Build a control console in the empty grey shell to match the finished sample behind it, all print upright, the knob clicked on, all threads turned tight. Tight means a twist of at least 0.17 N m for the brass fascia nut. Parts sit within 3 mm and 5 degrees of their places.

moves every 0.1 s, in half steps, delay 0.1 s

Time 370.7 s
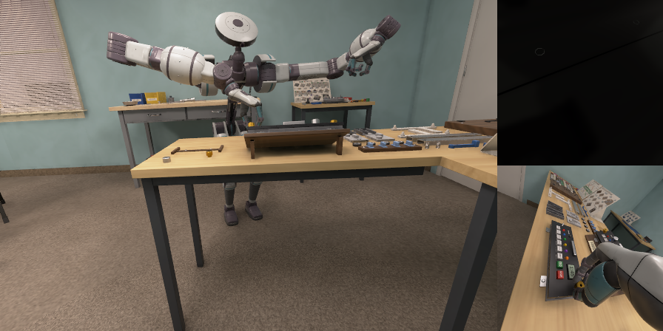C518 R499538499503600498586496449011t521541653i534570654m509574654e365450517 L646487580500600500600500499004t525459634i526425635m509446593e645469674

R500512500
R500510500
R500500500
hold
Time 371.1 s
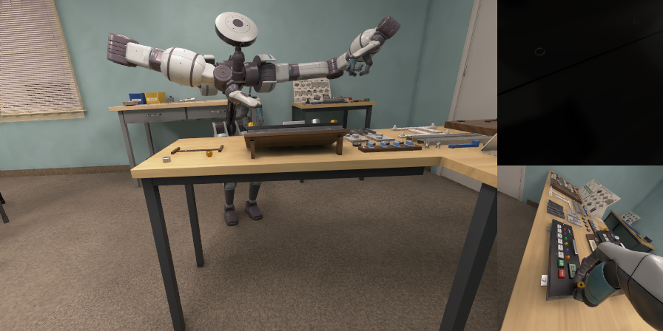C518 R499539499503600497586496449011t521541653i534570654m509573654e365451517 L646487580500600500600500499004t525459634i526425635m509446593e645469674

hold
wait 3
Rt501516494i498494498m499491496
R500500500500504500500t502526490i497489496m499486494
R500500500500522500500t503530488i497487495m499484493
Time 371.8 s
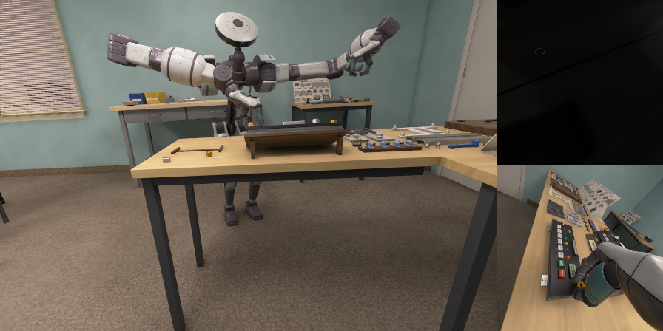C518 R499539499503600497586496449010t521541653i534570654m509573654e365451517 L646487580500600500600500499004t525459634i526425635m509446593e645470674

R500500500500546500500t502531488i497486494m499484492
R500500500500566500500e539512476
R501500497500580500500
R501500497500590500500m499483492e588500456
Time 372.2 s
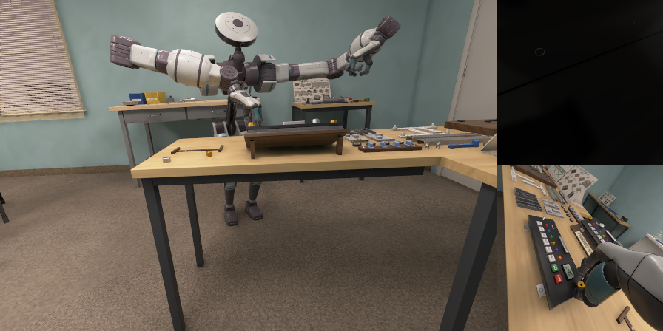C518 R499539499503600497561496421009t521542653i534570654m508573654e369453514 L646487580500600500600500499004t525459634i526425635m509446593e645470674

R501502497498600501500
R502502499499606503500e633494449
R500502500499612503500
R500502500500614504500e639510465
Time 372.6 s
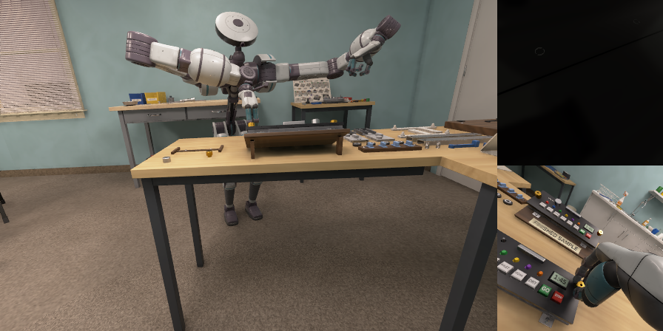C518 R499539499501600497489497401009t522542653i534570654m508573654e391454504 L647487580500600500600500499004t525459634i526425635m509446593e645469674

R500502500500612504500e635464481 Le501508497
R500502500500610504500e631408502
R498502501500614504500e607434506
R498502501502616503500e567496498
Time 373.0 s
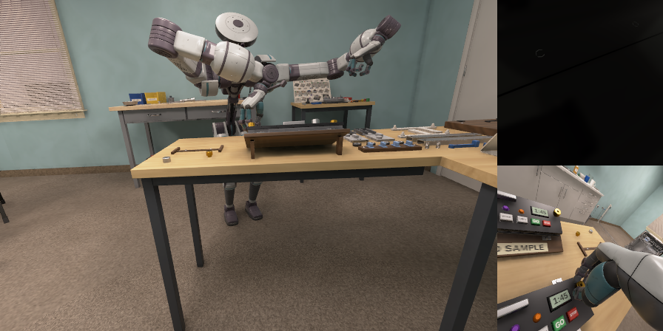C518 R499539498498600497418497443009t522542653i534570654m508573654e418446500 L647487580500600500600500499004t525459634i526425635m509446593e646470674

R497502499503614501500
R498502501503614501500e511534491
R498502501503614501500
R498502501502614499500e471528495
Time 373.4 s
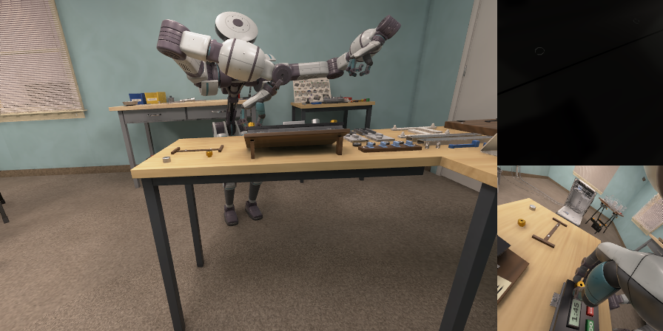C518 R499539498496600500404496526009t522542653i534570654m508572654e427448499 L646487580500600500600500499004t525459634i526425635m509446593e645469674

R498502501502616499500
R498502501503616498500e430518501
R499502503502614496500
R499502503501614497500
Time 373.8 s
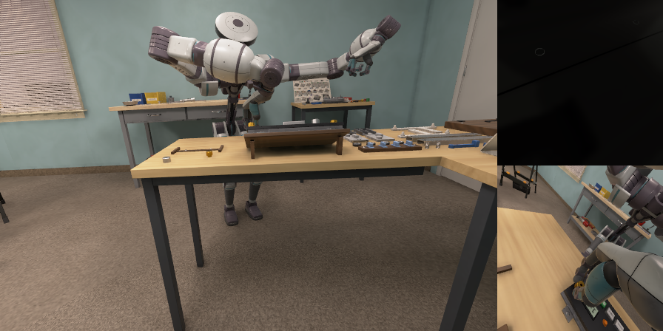C518 R499539498497600503458496591009t522542653i534570654m508572654e417453499 L646487580500600500600500499004t525459634i526425635m509446593e645470674

R499502503501616497500e385506520
R501502502501616494500
R500502500500616496500e377492537 Le500500500
R500502500500614496500t500531488i497486495m500485493
